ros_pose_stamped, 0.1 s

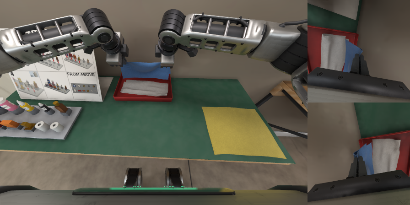R 559 -54 146, 58 -3 -81, -81 4 -58, 2. L 569 140 146, 59 -3 -81, 81 -5 59, 2. Base. Head 0 52. Camera 115 0 412, 62 0 -79, 0 -100 0
right_pose: {position: {x: 0.5590, y: -0.0536, z: 0.1456}, orientation: {x: -0.655, y: 0.690, z: -0.223, w: 0.212}}
right_gripper: {position: 0.0024}
left_pose: {position: {x: 0.5691, y: 0.1405, z: 0.1457}, orientation: {x: 0.693, y: 0.652, z: 0.214, w: 0.222}}
left_gripper: {position: 0.0022}
base: {forward: 0.0000, left: 0.0000, turn_left: 0.000}
head: {pan: 0.000, tilt: 0.907}

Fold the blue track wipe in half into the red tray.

right_pose: {position: {x: 0.5798, y: -0.0516, z: 0.1434}, orientation: {x: -0.652, y: 0.687, z: -0.231, w: 0.221}}
right_gripper: {position: 0.0016}
left_pose: {position: {x: 0.5909, y: 0.1426, z: 0.1435}, orientation: {x: 0.689, y: 0.650, z: 0.220, w: 0.233}}
left_gripper: {position: 0.0015}
base: {forward: 0.0001, left: 0.0000, turn_left: 0.000}
